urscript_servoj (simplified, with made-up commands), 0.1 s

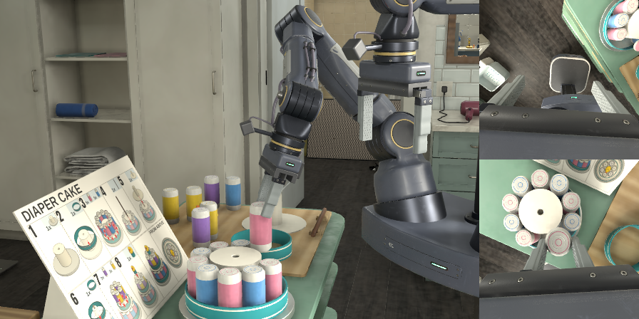R joints 17 31 48 112 -68 61 82, 465 -138 191, 33 -10 -94, -29 -96 0, 40. L joints -23 13 -1 85 -18 90 24, 415 162 375, 0 0 -100, 0 -100 0, 110. Torso joints 576. Base. Camera 1102 884 576, -48 -85 -23, -87 50 -2
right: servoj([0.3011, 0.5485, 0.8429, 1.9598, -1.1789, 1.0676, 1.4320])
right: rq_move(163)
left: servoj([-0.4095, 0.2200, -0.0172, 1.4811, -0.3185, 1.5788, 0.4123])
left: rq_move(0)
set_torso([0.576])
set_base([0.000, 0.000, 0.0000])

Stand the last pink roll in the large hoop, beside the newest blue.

right: servoj([0.3003, 0.6122, 0.8038, 1.9972, -1.2776, 1.0239, 1.5135])
right: rq_move(180)
set_base([0.000, 0.000, 0.0001])
